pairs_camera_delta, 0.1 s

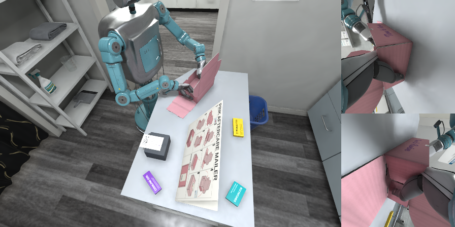R 149 -109 1067, 65 75 10, 62 -61 49, 0, tips 14 37 123, 20 50 124, 5 47 124. L 272 -250 1160, 70 65 29, 57 -76 33, 5, tips 15 -43 124, 21 -63 124, 4 -62 124. Base. Camera 833, -8 -59 -81

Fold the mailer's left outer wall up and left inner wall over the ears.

R: position x=+0 y=+4 z=+3 rotation rx=+0.1 ry=-0.4 rz=+0.1 thumb thumb_x=+2 thumb_y=+20 thumb_z=-8 index index_x=-1 index_y=-13 index_z=-6 middle middle_x=+0 middle_y=-7 middle_z=-4 | L: position x=+0 y=+9 z=+15 rotation rx=-2.6 ry=+2.8 rz=+1.3 grip=-4 thumb thumb_x=+1 thumb_y=-13 thumb_z=-5 index index_x=+0 index_y=+3 index_z=-1 middle middle_x=+0 middle_y=+2 middle_z=-1 | base forward=+0 left=+0 turn_left=+0.0
